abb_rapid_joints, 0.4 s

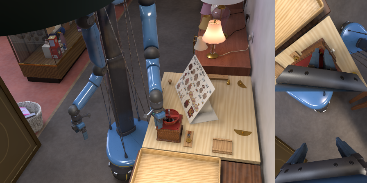R joints 78 -10 71 0 -62 0, 132 -449 726, 0 0 -100, 98 22 0, 94. L joints -32 37 43 -1 -80 120, 559 -76 919, 2 0 -100, -100 3 -2, 18. Torso joints 831. Base. Camera 1556 -715 2111, -70 37 -61, 53 84 -10
T_ROB_R: MoveAbsJ [77.5,-9.6,71.5,0.0,-61.6,-0.3], vmax, fine, tool0;
T_ROB_R: g_MoveTo 94.0;
T_ROB_L: MoveAbsJ [-31.6,37.5,43.3,-0.7,-80.0,120.0], vmax, fine, tool0;
T_ROB_L: g_MoveTo 17.9;
Set_torso [830.9];
Set_base [0.0,0.0,0.0];

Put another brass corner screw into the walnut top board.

T_ROB_R: MoveAbsJ [77.5,-9.6,71.4,0.0,-61.6,-0.2], vmax, fine, tool0;
T_ROB_L: MoveAbsJ [-31.5,38.2,48.3,-0.7,-85.4,119.9], vmax, fine, tool0;
Set_base [0.1,0.0,0.0];
